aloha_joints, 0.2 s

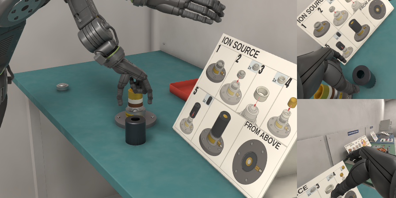R joints -6 131 31 127 62 -71 148, 514 -287 387, 80 17 -58, 36 -90 24, 81, tips 13 -10 103, 18 89 104, 3 90 105, -11 90 102, -24 88 86. L joints 117 18 -114 117 65 -58 97, 459 -45 110, -2 -8 -100, -96 27 0, 44, tips 12 0 104, 12 -78 105, 5 -37 60, -8 -34 53, -18 -34 46. Torso joints 663. Base. Camera 47 -1139 575, 35 86 -37, 92 -38 0
[2.039, 0.306, -1.997, 2.046, 1.138, -1.010, 1.697, 0.55, 0.012, 0.000, 0.104, 0.012, -0.078, 0.105, 0.005, -0.037, 0.060, -0.008, -0.034, 0.053, -0.018, -0.034, 0.046, -0.105, 2.292, 0.545, 2.213, 1.088, -1.240, 2.591, 1.00, 0.013, -0.010, 0.103, 0.018, 0.089, 0.104, 0.003, 0.090, 0.105, -0.011, 0.090, 0.102, -0.024, 0.088, 0.086, 0.663, 0.000, 0.000, 0.000]

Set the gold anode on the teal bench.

[2.045, 0.489, -1.993, 2.125, 1.088, -0.956, 1.784, 0.56, 0.012, 0.000, 0.104, 0.012, -0.078, 0.105, 0.005, -0.037, 0.062, -0.008, -0.034, 0.055, -0.018, -0.033, 0.047, -0.105, 2.294, 0.547, 2.210, 1.090, -1.239, 2.589, 1.00, 0.013, -0.010, 0.103, 0.018, 0.089, 0.104, 0.003, 0.090, 0.105, -0.011, 0.090, 0.102, -0.024, 0.088, 0.086, 0.663, 0.000, 0.000, 0.000]
